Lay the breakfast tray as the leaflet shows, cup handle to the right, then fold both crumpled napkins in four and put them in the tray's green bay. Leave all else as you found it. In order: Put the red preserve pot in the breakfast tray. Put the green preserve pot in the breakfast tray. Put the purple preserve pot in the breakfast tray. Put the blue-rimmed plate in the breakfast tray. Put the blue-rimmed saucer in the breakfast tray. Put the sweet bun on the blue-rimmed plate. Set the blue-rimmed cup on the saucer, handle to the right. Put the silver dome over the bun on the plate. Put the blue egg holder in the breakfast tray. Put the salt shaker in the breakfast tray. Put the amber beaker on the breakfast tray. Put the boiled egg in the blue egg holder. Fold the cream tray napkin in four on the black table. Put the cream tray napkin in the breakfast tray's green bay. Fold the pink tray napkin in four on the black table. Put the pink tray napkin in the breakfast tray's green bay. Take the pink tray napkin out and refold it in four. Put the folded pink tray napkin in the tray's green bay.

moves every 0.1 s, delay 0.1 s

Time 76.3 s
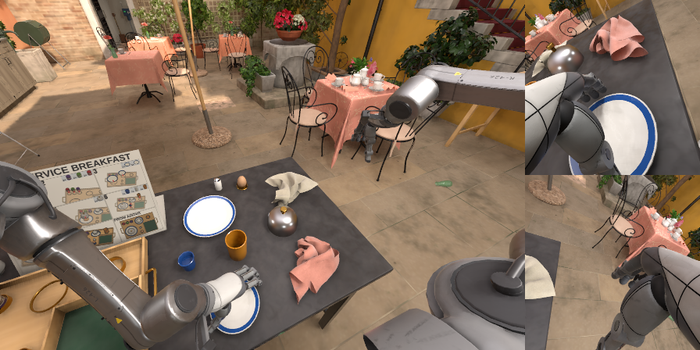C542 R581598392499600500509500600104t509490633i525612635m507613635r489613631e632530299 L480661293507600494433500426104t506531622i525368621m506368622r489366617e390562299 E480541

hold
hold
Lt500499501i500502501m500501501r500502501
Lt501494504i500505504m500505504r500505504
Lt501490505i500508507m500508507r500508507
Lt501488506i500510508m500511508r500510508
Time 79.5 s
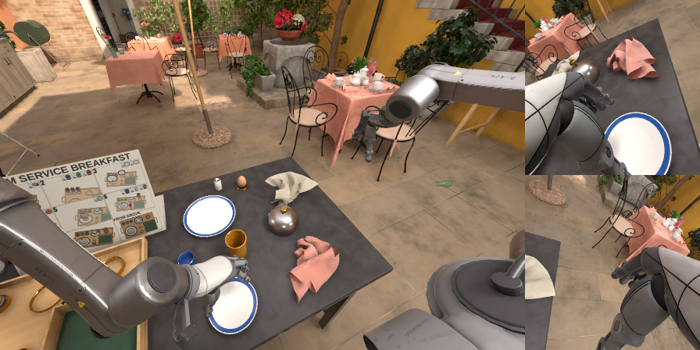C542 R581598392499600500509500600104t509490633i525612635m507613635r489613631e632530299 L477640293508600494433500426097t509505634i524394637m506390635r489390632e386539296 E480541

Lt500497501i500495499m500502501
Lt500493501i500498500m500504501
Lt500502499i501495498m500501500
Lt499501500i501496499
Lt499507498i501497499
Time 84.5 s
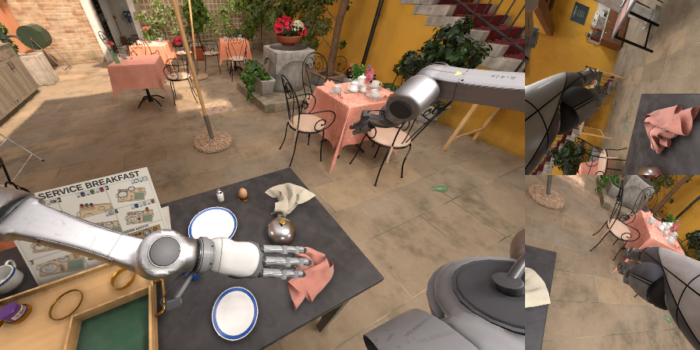C542 R581597392499600500509500600038t530604601i529652609m505665610r481657605e632529298 L497618311545565562414510551040t531395601i529345604m505334610r481344605e377551290 E480541

L490487535561539514500
L480492540561536519500e483525482
L470498544559533524500e484521482
L461503547555530528500e485519482
L452508549550526532500e487518483
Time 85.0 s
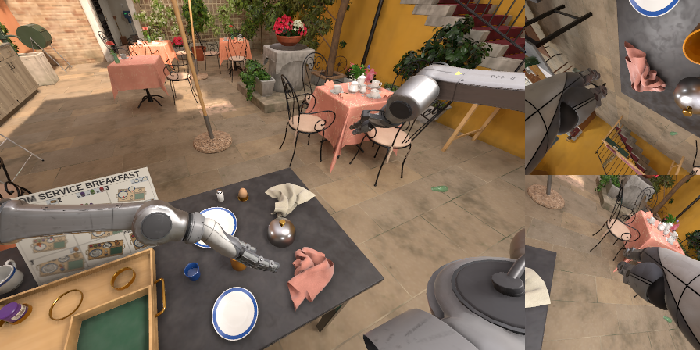C542 R581598392499600500509500600038t530604601i529652609m505665610r481657605e632530298 L485615333574516566469422554040t531395601i529345604m505334610r481344605e368563281 E480541

L444510548544522535500e487514483
L438512545537519536500e489512484
L434512541529515536500e490510485
L436511535522511533500e493509488
L440509528516508529500e494509489
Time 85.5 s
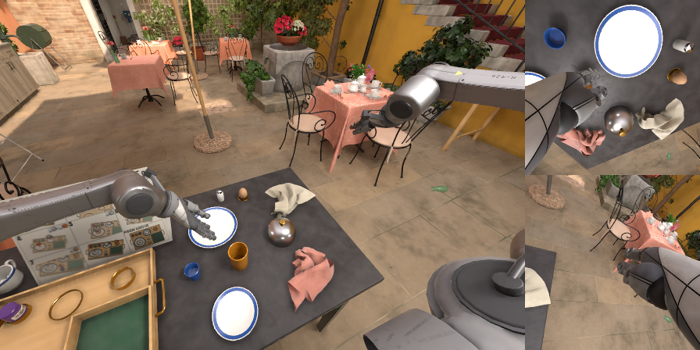C542 R581598392499600500509500600038t530604601i529652609m505665610r481657605e632530298 L455622354580530553534406503040t531395601i529345604m505334610r481344605e362570272 E480541

L448508521511506524500e495507491
L458506514507504519500e497505494
L471503508504502513500e499504497
L485500503
L495500500
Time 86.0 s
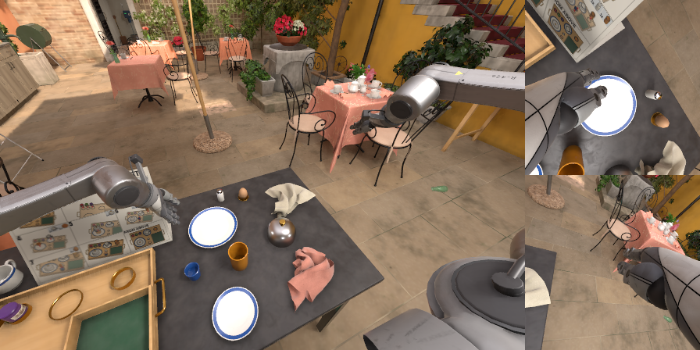C542 R581598392499600500509500600038t530604601i529652609m505665610r481657605e632530298 L440625360574544551555417492040t531395601i529345604m505334610r481344605e360572268 E480541

L499500499500499501500
hold
hold
R493500498499501501500
R486502497498502503500 L499501498
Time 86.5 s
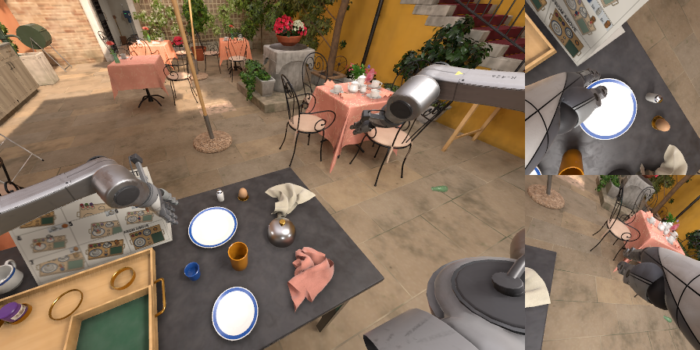C542 R580598392498600499510501599038t530604601i529652609m505665610r481657605e632530299 L439625360573544552556417493040t531395601i529345604m505334610r481344605e360572269 E480541

R477504497496504505500 L499503499
R470506496494505507500 L499505499
R461509496492507509500 L499506499
R456511495491508510500 L500507498
R452511494490508511500 L500507498
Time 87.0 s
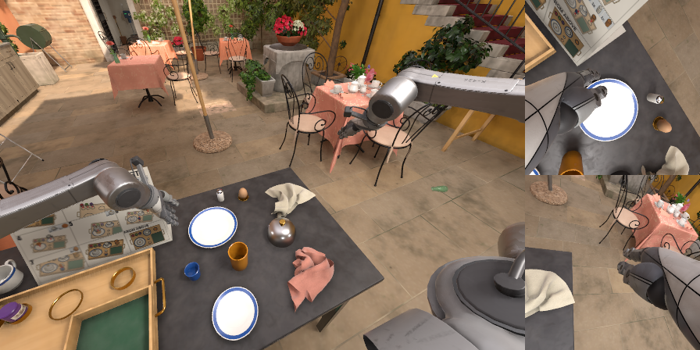C542 R561603390483598488520516597038t530604601i529652609m505665610r481657605e628536308 L439628360573544552555417493040t531395601i529345604m505334610r481344605e361573268 E480541

R452511493491508511500 L500507498
R453511494491508511500 L499507498
R452511494490509511500 L499507498
R452511494490509511500 L500507498
R452512493491508511500 L500507499
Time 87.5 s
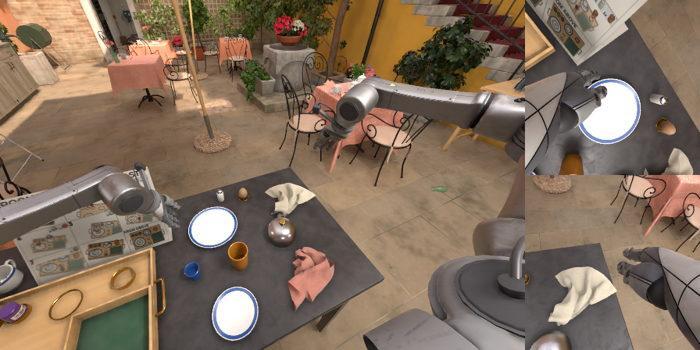C542 R539608387464590477529535589038t530604601i529652609m505665610r481657605e619546322 L439632360573544552556417493040t531395601i529345604m505334610r481344605e361576268 E480541

R453513493491508511500 L500507499
R453513493491508511500 L499507498
R453512493491509511500 L499507498
R452512493491509511500 L499507498
R452512493491509511500e473519519 L500507499
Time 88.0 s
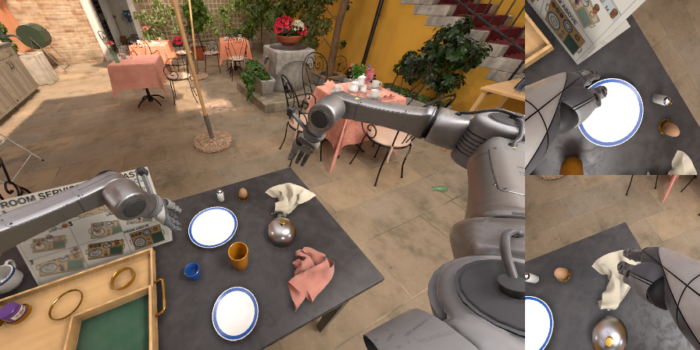C542 R511615384441575469533557575038t530604601i529652609m505665610r481657605e608557332 L439636360573544552555417493040t531395601i529345604m505334610r481344605e362578268 E480541

R453513493491508511500e473521517 L500507499
R453512493491508511500 L500507499
R454513493491509511500 L500507498
R457513493491509511500 L500508498
R462512493491509511500 L500508498
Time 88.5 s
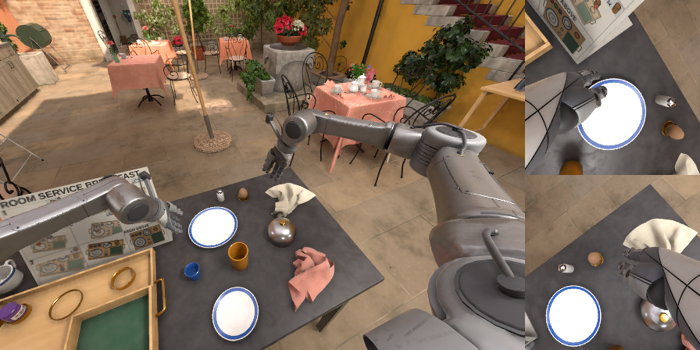C542 R489621381425558468531573561038t530604601i529652609m505665610r481657605e595568339 L440640360573544552555417493040t531395601i529345604m505334610r481344605e363580268 E480541

R467512494491509511500 L500507498
R471514494492508510500 L500507499
R468520492495505507500 L500507499
R464526491 L500507499
R464533490 L500507498
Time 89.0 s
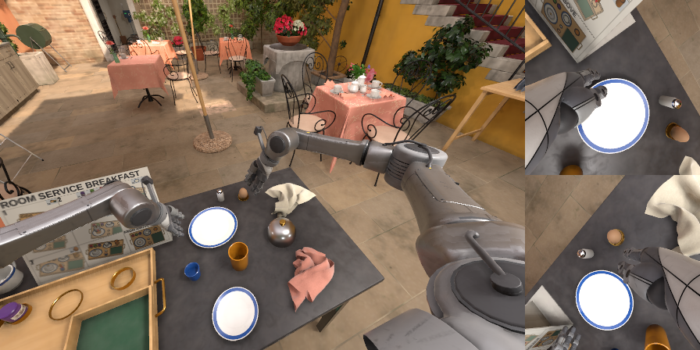C542 R471630378415544470526583549038t530604601i529652609m505665610r481657605e584580341 L439644360573544552555417493040t531395601i529345604m505334610r481344605e363583267 E480541

R469536490 L499507498
R476535490 L500506499
R481530492 L501505499
R487522494 L501503499
R492516495 L500502499
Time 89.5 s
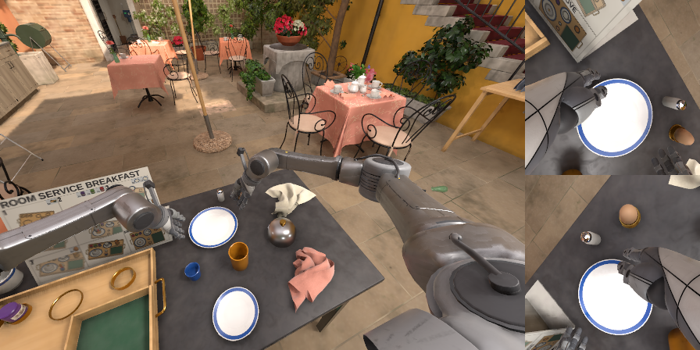C542 R458647374415544470526583549038t530604601i529652609m505665610r481657605e574590341 L440648360573544552555417493040t531395601i529345604m505334610r481344605e364585267 E480541

R496507497
hold
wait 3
L501499499
R502499499 L502499499
hold
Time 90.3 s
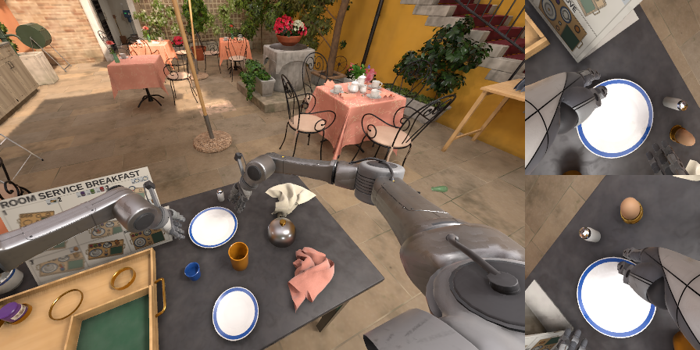C542 R458649374415544470526583549038t530604601i529652609m505665610r481657605e573591341 L440648360573544552555417493040t531395601i529345604m505334610r481344605e365585267 E480541

hold
R501499499
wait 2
R500500499
R500502499 L501501498
R500503498 L501503499
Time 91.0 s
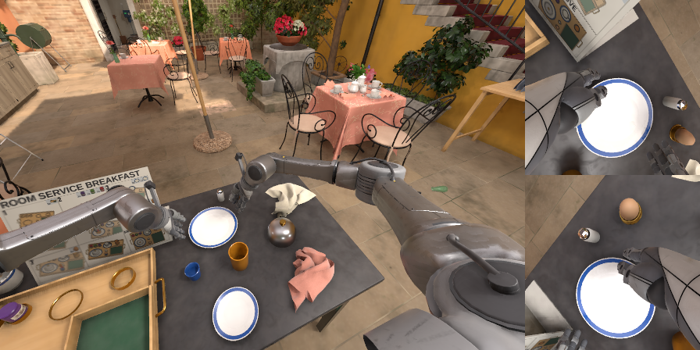C542 R458649374415544470526583549038t530604601i529652609m505665610r481657605e573591341 L440648360573544552555417493040t531395601i529345604m505334610r481344605e365585267 E480541

R500505498 L501505499
R500506499 L501507499501500500500
R500508499 L501508499
R499508498 L501509499
R499509498 L501509499
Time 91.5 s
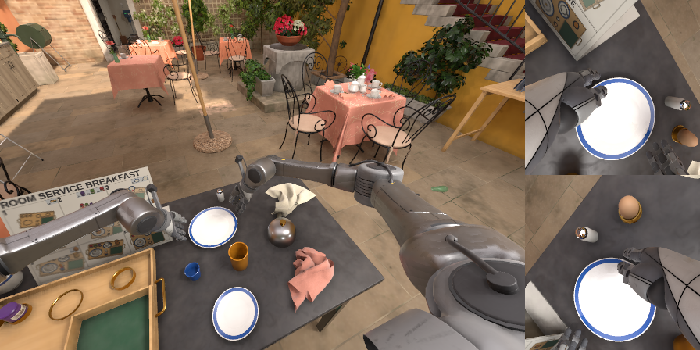C542 R458653374415544470526583549038t530604601i529652609m505665610r481657605e572593340 L440652360573544552555417492040t531395601i529345604m505334610r481344605e366587267 E480541

R500509498 L501509499
R500509498 L501508499
R499506497 L503507500
R497504497 L504505501
R497501497 L504502501
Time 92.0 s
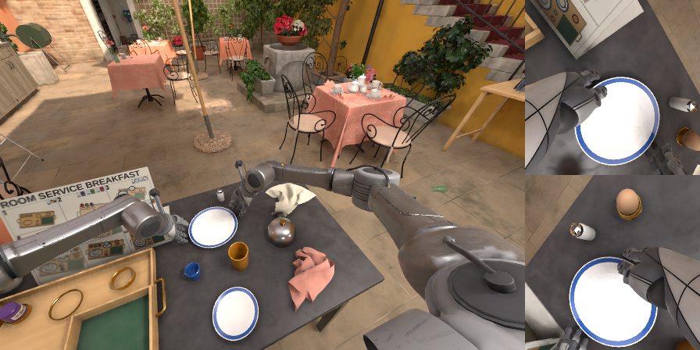C542 R457657374415544470526583549038t530604601i529652609m505665610r481657605e571596340 L441657361573544552555417492040t531395601i529345604m505334610r481344605e367590268 E480541

R498500497 L502500500
R498500498500500500500 L501499500
hold
hold
R500499498m499500501
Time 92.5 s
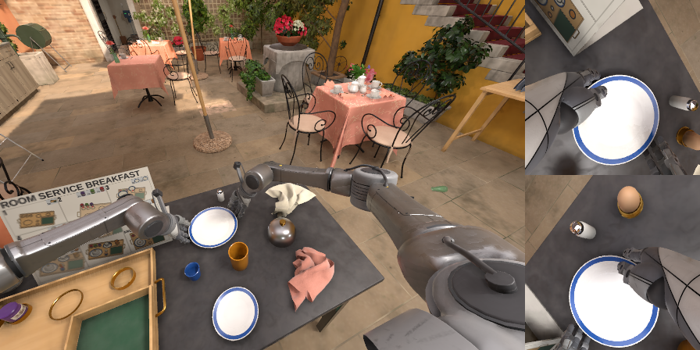C542 R457658373416545471527583550038t530604601i529652609m505666610r481657605e570595340 L442657361573544552555417492040t531395601i529345604m505334610r481344605e368590268 E480541

hold
hold
Rm499497503
Rm498496504
Rm498497502
